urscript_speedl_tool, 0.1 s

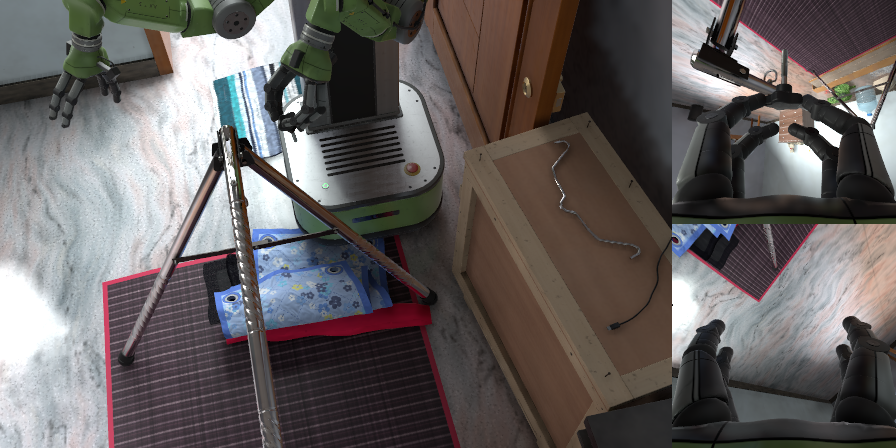R -627 1255 1152, -27 92 -27, -51 -38 -77, 126, tips 18 -74 147, 18 74 147, -18 74 147, -18 -74 147. L -166 1121 973, -42 74 -53, 78 0 -62, 36, tips 18 25 146, 18 -27 147, -18 -13 143, -18 13 143. Camera 2064, -5 84 55, 100 6 0

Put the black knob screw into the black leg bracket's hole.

speedl(in_tool([0.000, 0.000, 0.000, 0.00, 0.00, 0.00]), a=5) # right
rq_move(0) # right
set_thumb([0.000, 0.000, 0.000]) # right
set_index([0.000, 0.000, 0.000]) # right
set_middle([0.000, 0.000, 0.000]) # right
set_ring([0.000, 0.000, 0.000]) # right
speedl(in_tool([-0.098, -0.189, -0.009, 0.19, -0.34, 0.23]), a=5) # left
rq_move(212) # left
set_thumb([0.000, 0.000, 0.000]) # left
set_index([0.000, 0.000, 0.000]) # left
set_middle([0.000, 0.000, 0.000]) # left
set_ring([0.000, 0.000, 0.000]) # left
